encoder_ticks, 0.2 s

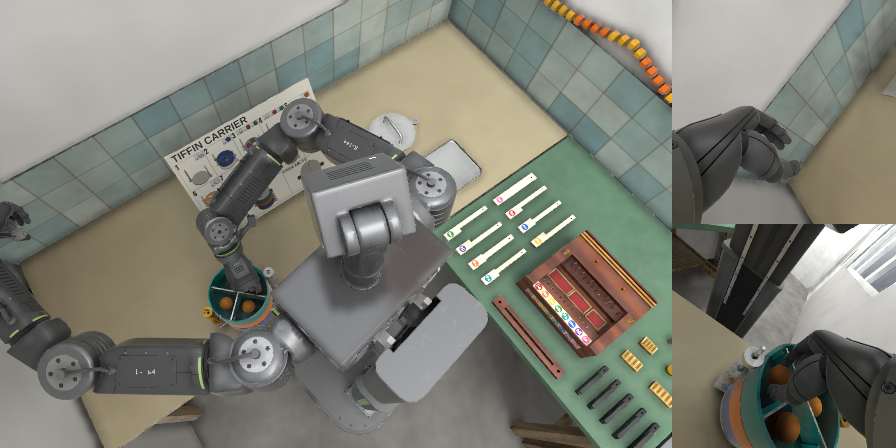R joints 84 -1 -106 93 121 -65 -83, 279 121 944, 0 0 -100, -97 26 0, 14, tips 13 21 104, 13 59 105, 5 38 52, -9 35 47, -18 35 42. L joints 85 51 -64 57 89 -72 -23, 651 398 1132, 0 0 -100, -91 43 0, 24, tips 13 -21 104, 17 -57 105, 4 -58 105, -10 -58 102, -23 -60 92. Torso joints 783. Base. Camera -63 177 2026, 26 -26 -93, -71 -71 0
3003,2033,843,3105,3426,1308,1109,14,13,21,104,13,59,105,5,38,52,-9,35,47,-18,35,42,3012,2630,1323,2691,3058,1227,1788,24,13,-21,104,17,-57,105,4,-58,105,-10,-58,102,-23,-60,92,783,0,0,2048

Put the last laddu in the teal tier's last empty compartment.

2976,2031,834,3089,3404,1312,1099,0,13,30,103,14,50,103,5,38,52,-9,35,47,-18,35,42,3013,2629,1323,2691,3058,1226,1788,24,13,-21,104,17,-57,105,4,-58,105,-10,-58,102,-23,-59,92,782,0,0,2048
